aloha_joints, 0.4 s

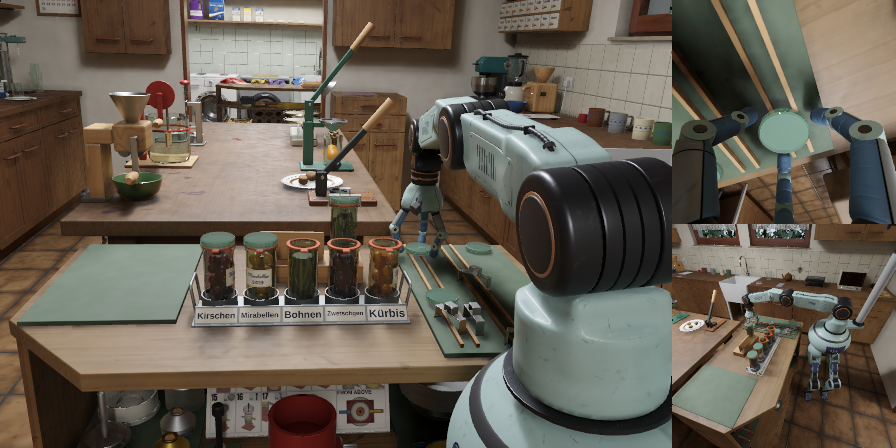R joints 112 83 26 8 74 -41, -298 -669 31, 0 -1 -100, 29 -96 1, 68, tips 0 -42 147, 36 21 146, -36 21 146. Torso joints 268. Base. Camera 407 341 465, -42 -86 -30, -90 43 3
[1.947, 1.452, 0.447, 0.145, 1.287, -0.715, 0.48, 0.000, -0.042, 0.147, 0.036, 0.021, 0.146, -0.036, 0.021, 0.146, 0.268, 0.000, 0.000, 0.000]

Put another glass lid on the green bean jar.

[1.947, 1.452, 0.447, 0.145, 1.288, -0.715, 0.38, 0.000, -0.035, 0.147, 0.029, 0.017, 0.146, -0.031, 0.018, 0.146, 0.268, 0.000, 0.000, 0.000]
